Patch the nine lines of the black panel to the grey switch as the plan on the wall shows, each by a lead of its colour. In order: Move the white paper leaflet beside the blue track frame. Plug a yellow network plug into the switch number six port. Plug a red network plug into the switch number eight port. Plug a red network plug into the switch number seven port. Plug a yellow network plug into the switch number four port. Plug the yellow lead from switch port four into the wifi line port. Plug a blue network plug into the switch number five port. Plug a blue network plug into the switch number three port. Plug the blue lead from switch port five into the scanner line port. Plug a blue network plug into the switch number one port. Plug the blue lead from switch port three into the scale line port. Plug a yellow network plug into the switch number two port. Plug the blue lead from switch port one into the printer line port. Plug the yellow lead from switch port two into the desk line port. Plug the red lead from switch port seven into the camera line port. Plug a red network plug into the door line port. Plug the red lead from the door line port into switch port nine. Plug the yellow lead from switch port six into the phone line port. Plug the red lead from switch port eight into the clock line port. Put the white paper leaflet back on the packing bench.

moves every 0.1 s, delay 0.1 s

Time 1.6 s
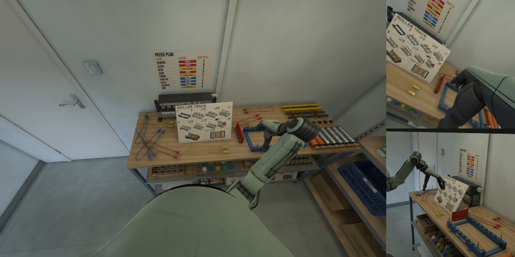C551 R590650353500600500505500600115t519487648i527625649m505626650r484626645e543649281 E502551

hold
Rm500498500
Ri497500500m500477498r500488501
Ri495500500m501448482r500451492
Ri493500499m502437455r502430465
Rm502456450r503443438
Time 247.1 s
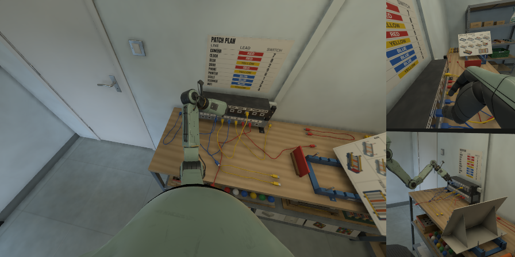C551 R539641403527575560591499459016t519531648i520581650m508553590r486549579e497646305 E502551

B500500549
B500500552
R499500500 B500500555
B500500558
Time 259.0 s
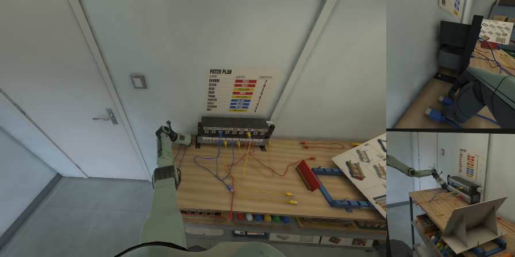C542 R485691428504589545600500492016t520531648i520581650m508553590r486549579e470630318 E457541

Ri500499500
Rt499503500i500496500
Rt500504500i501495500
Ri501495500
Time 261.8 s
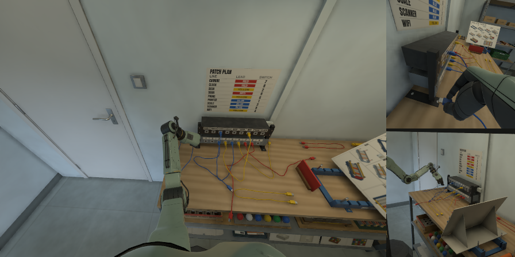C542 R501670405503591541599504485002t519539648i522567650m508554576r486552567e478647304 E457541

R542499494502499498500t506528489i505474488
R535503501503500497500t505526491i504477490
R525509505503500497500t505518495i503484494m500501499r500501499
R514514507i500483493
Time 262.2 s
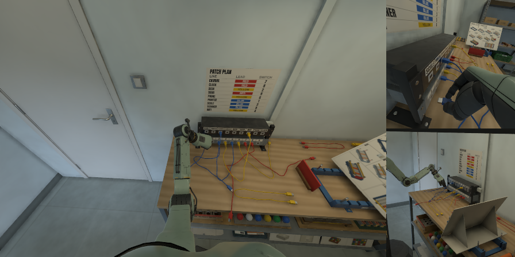C542 R518671403505590543599501486002t520540648i528567650m508554576r486552567e486651299 E457541

R506517506501500499500t505520493i497479491
R502514504501500499500t506525491i502477490m500499500r500500501
Rt504523492i504480492
R500501500t503520493i503483493
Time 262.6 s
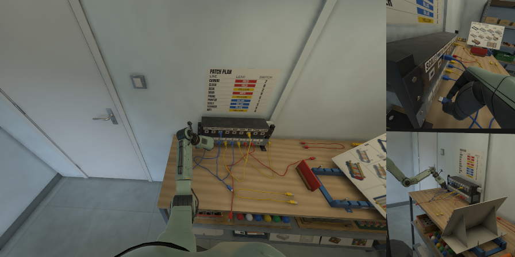C542 R521677405506589544599500486003t522539649i522567650m508554575r486552567e488652298 E457541

Rt502515496i501487495
Ri501486495
Rt502514496
R500501502500499499500
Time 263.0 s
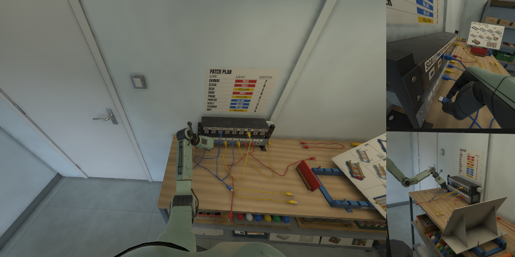C542 R521677406506589545599500486003t522539649i522568650m508554575r486552567e487652298 E457541

R501503506500498499500
R501503508500498499500
R501501508
R500500508
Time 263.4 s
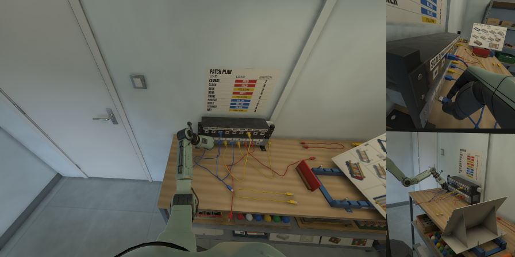C542 R521678408506589545599499489003t522539649i522568650m508554575r486552567e488651299 E457541

R500499507
R500500507499501500500
R500500507498502500500t502516495i503484494
R500500508t503519494i504481493
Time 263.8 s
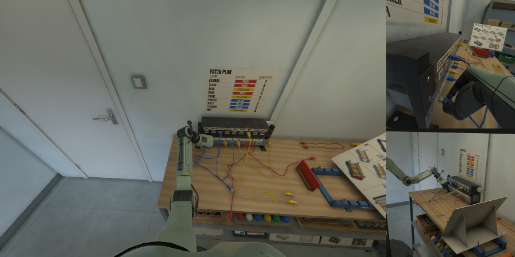C541 R521678411507590544599498488003t521539649i522568650m508554575r486552567e488649302 E457541

R500501505499501500500t502522493i504478491
Rt503525491i504475489
Rt505527490i504472487
Rt505526490i505473488
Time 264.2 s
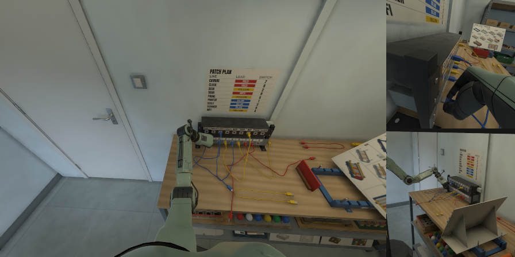C542 R521678412508590542599498486003t520540649i522568650m508554575r486552567e487647304 E457541

Rt504519494i504481493m500501499r500500499
Rt503518494i503481493
Rt504521493i503477491m501500500
R500500501t504524491i503474488
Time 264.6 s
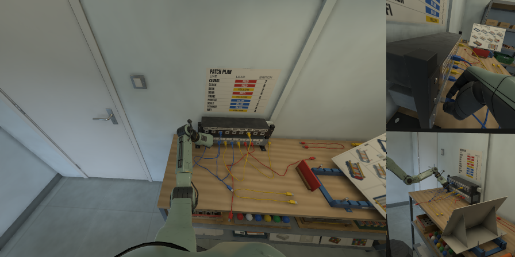C542 R521678412508590542599498486003t521540648i522569651m508555574r486552567e487647304 E457541

Rt505527490i505471487
R500500498t505526490i502472487m500500501r500500501
R499500490t507522492i501476489
R498499484t505516495i502484494m499500500r500500499
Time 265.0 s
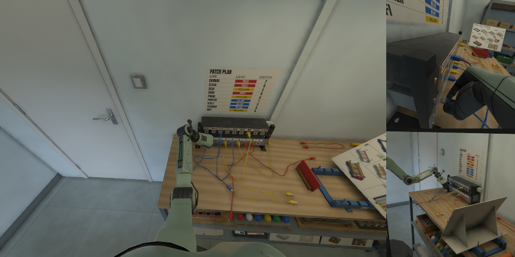C542 R521678411508590542599498486003t520539649i522568650m509554575r486552567e487647304 E457541

R498497484t503508498i501492497m500500499
R499497488r500500499
R500499494t501508498r500500501
R500500499t500508498i501492498m500500501
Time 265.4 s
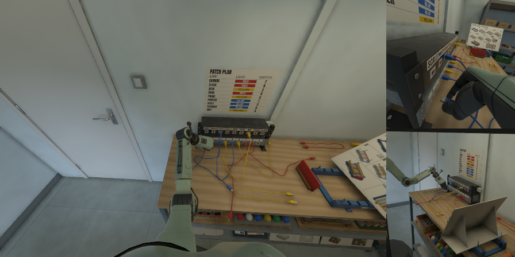C542 R521677405507590543599498486004t523538649i522569650m509554575r486552566e487651299 E457541

hold
Rt500507498
Rr500499501
hold
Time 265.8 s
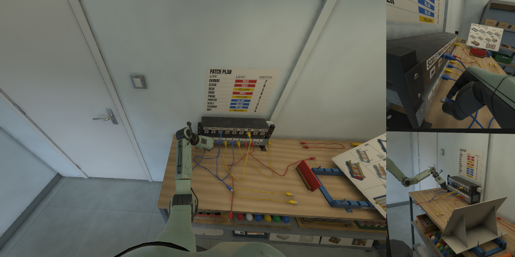C542 R521677405508590542599498486004t522538649i521569651m509554576r486552567e487651298 E457541

R500500501500499500500t501510497i502489496m500500501
R500500501501496498500t501514496i503485495
R500500502502493497500t501515496
R500500502502492497500
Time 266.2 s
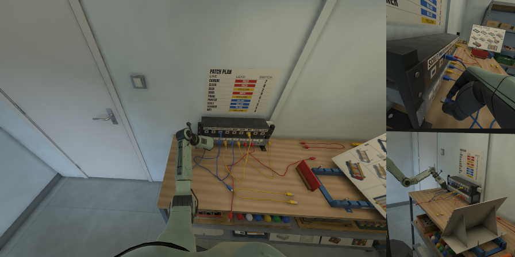C542 R521677406507590543599496490004t522538649i522568650m509554576r486551568e487652297 E457541

R501499502502493497500m500500499
R501499503501496498500
R501500503501498499500
R500500502
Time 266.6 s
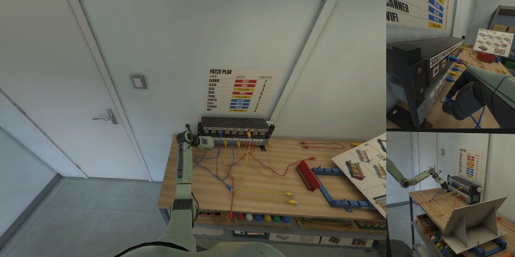C542 R521677407507589546600493499004t522539649i523568651m509554576r486551568e488654295 E457541

hold
hold
hold
Rt501519494i503481492r500500499
Rt501520494i503480492
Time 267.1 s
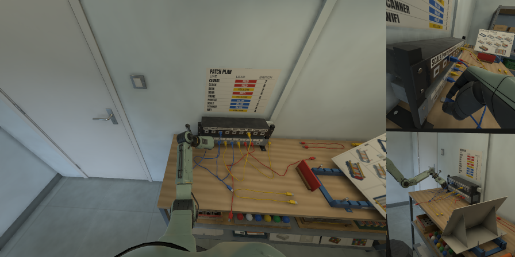C542 R521677407507588546600493499004t522539649i523568651m509554576r486551568e488654294 E457541

Ri502480492
hold
hold
hold
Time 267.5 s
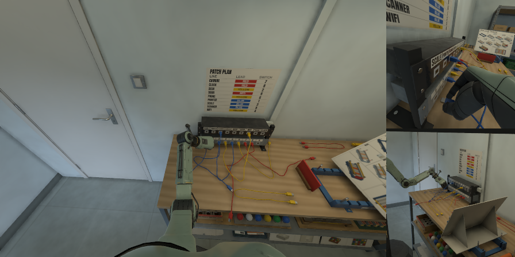C542 R521677407507588546600493499003t521539649i522568650m509554575r486551567e488654294 E457541

R500501502500502501500
R501501504500505502500
R501501505500506503500
R500501505500505502500
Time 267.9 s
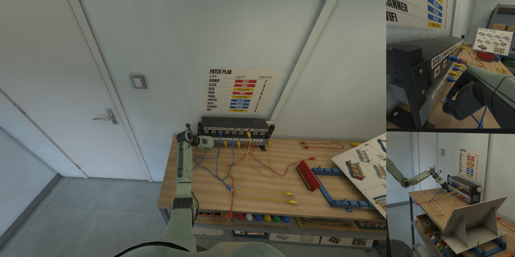C542 R521677408507588546600494495003t521539649i522568650m509554575r486551567e488653296 E457541

R500500504500504501500
R499500503500502501500
R500499505
R500500506
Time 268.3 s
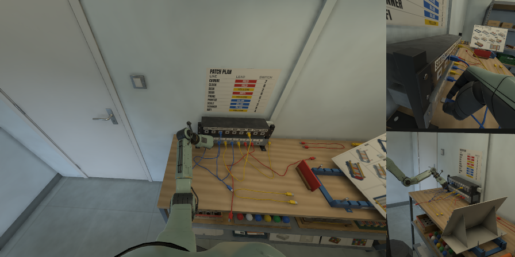C542 R521678410508588546599497490003t521539649i522568650m509554575r486551567e487650300 E457541

R501500506
R500501506500501500500
R500500506500502500500
R500501506500502500500t503523492i504478491
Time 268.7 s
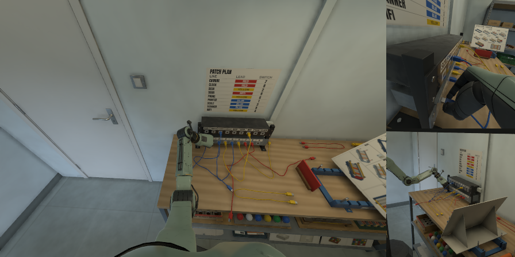C542 R521678413508589546599497489003t520539649i522568650m509554575r486551567e487648302 E457541

R500501505500502500500t505527490i505474488
R500501503t505531488i506470486
Rt506534486i507467483
Rt507538483i508463480
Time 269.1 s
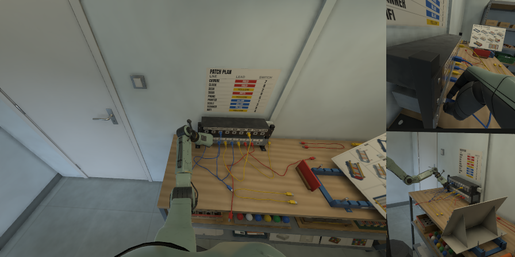C542 R521678414509589545599497486003t520539648i522567650m509554575r486551567e487647304 E457541

Rt508542480i509460477
R500501504
R501501505
R501501506
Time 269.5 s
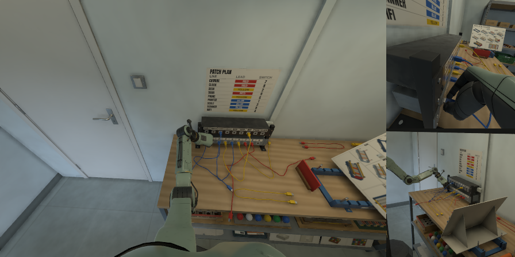C541 R521678415509589545599497486002t519540648i522568650m509554575r486551567e487647305 E457541

R500501506
hold
R500502505500500500500t507531487i507468484
R500501502t502511497i502488496
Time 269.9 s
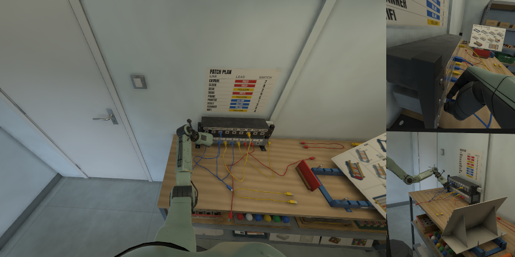C541 R521678415509589545599497486002t518540648i522568650m509554575r486551567e487646306 E457541

R500501499t500499500i500501500
R500502498
R500502497
R499501489t500500499i500500499
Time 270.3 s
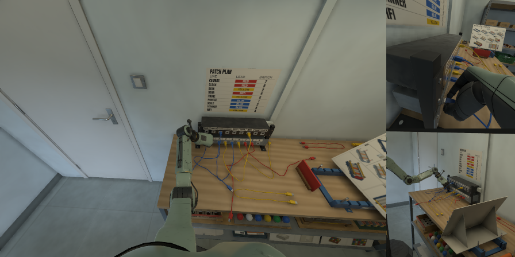C542 R521678414509589545599497486005t519538648i521570651m509554575r486551567e487647304 E457541

R497501482t500498500i500502500
R497501482t500496500i499504500
R498500486i499503500
R499500492t500499500i499503500m500500502r500499502
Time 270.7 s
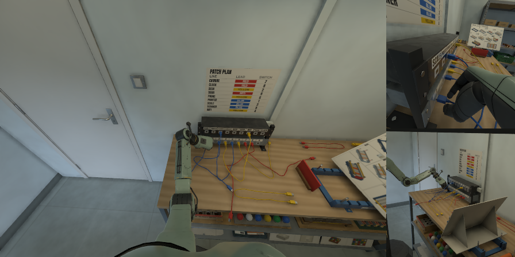C542 R520678408509589546599497486009t518535648i521573650m509554575r486551567e487651299 E457541

Rt501502500m500499506r500499506
Ri500501500m500496507r500499508
Ri500497500m499499512r500498510
R500500500t501504501i501494500
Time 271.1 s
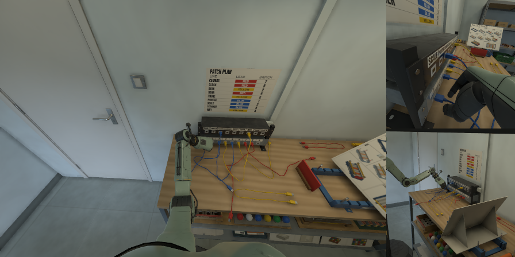C542 R520679406509589545599497486008t519536648i521575650m509551582r486550574e487652297 E457541

Ri501494500
Rt500504500i501493500
Rt500506500i501494500
Rt500506500i501493500
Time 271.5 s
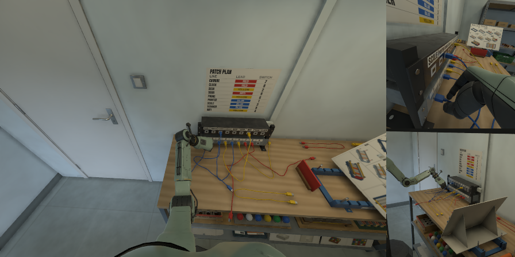C542 R520679406509589545599497486001t520540649i522568651m508553590r486548579e487652297 E457541

Rt500505500i500497500
Rt500506499i500499499
Rt500509497i501490497m500500499
Rt502520493i504479492m500500496r500500497
